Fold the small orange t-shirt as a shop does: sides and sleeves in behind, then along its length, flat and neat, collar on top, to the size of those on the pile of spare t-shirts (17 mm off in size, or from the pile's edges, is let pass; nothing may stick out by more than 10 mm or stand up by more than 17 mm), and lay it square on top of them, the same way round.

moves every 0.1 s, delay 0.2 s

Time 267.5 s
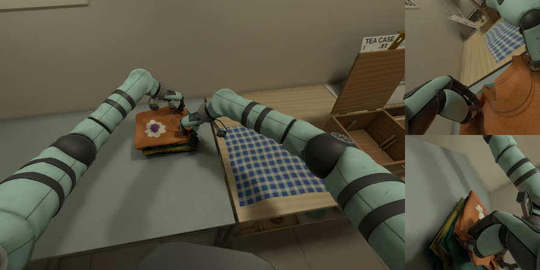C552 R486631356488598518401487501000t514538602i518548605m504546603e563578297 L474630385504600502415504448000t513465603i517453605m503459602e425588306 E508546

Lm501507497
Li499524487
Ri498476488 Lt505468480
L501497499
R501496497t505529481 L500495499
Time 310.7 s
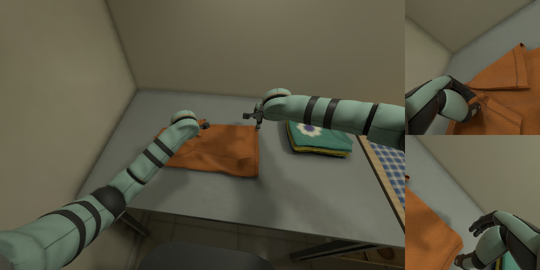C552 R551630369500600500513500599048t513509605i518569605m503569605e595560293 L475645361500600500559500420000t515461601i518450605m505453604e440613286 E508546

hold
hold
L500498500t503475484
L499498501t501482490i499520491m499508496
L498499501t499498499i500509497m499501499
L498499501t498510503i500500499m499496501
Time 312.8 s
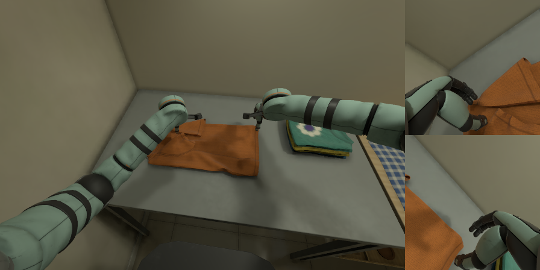C552 R551630369500600500513500599048t513509605i518569605m503569605e596560293 L472634369500600500534500406033t512484605i518438605m503437606e430606293 E508546

L501485508500515499500i500499500
L501487507500515499500
L501489505500515500500
L501491504500517500500
L501491504500518500500
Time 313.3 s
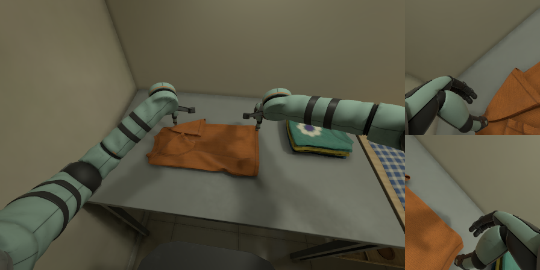C552 R551630369500600500513500599048t513509605i518569605m503569605e596560293 L472627374500600500506500400036t512485605i518436605m503436606e424600297 E508546

L502491503500519500500
L503492503500519500500
L503493503500519499500
L504493502500519499500
L504494501500518500500
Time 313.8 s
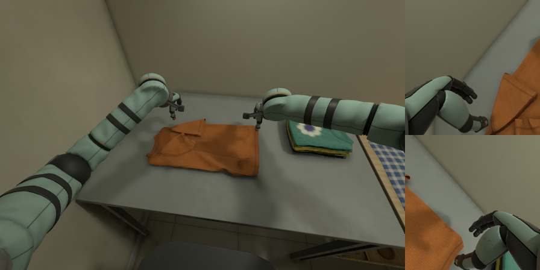C552 R551630369500600500513500599048t513509605i518569605m503569605e596560293 L474623376499600500471500404036t512485605i518436605m503436606e419595299 E508546

L504496501500517500500
L503496500500511499500
L501497499
hold
hold
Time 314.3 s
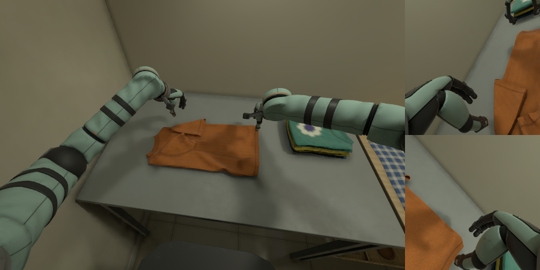C552 R551630369500600500513500599048t513509605i518569605m503569605e596560293 L475621377500600500446500416036t512485605i518436605m503436606e419593301 E508546

R499498496t500501500i500499500 L498498497500498500500
R499498492t500503500i500498500m500498500 L496499494500496500500t500499500m500501500
R498498487t500507500i500496500m500497500 L494499490501494500500i500501500m500502500
R496497483500499500500t500502500i500498500 L492499487500492501500t500497500i500503500m500503500
R495497480500498500500t500504500i500497500 L490500485500489501500t501493499i500505499m500503499
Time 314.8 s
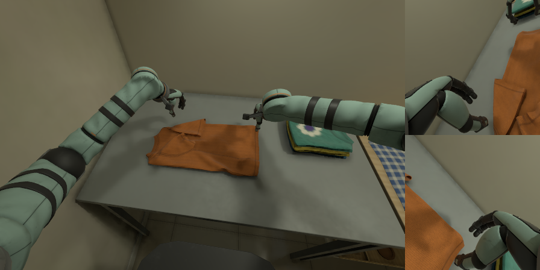C552 R550630366500600500513500599046t513510605i518568605m503569605e597560292 L474622376500600500450500414036t512485605i518436605m503436606e416594299 E508546

R495497478500498500500t501515497i500490498m501494498 L489501483500488500500t500498500i500502500m500503500
R495497477499498500500t500504500i500495500m500495500 L489502482500488500500t500495499i500503499m500503499
R494498478499498500500t500508498i500494499m500496499 L489503482500487500500t501487497i500508499m500505499
R495499478500498500500t499497501i500501501m500500501e505497497 L490503481500487500500t500501500i500501500m500501500
R495499478500498500500t499501501i500496501m500496501 L490504481499487500500t501492498i500505499m500503499
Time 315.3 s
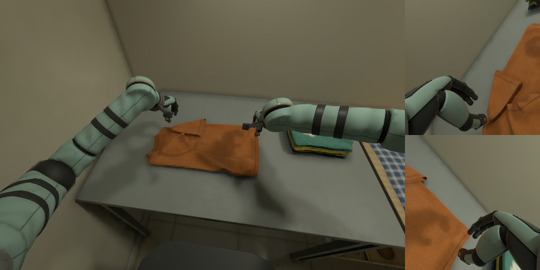C552 R548629356500600500510500600028t514521604i518560605m503563605e602559289 L469623367500600501469501405026t513480604i518441605m503441605e411598292 E508546

R495498478499498500500 L490505481499487500500t499504502i500498501m500501501
R495498478t500503500i500495500m500495500 L490505481500488500500t500498500i500502500m500501500
R495499479499498500500m500496499 L490505481500488500500t501487496i499509498m500505499
R495500479500498500500t501510498i500492498m500496499 L490505481500487501500t500500501i500502500m500503500
R494502477500498500500t500501500i500497500 L491506480500487501500t500496500i500502500m500502500
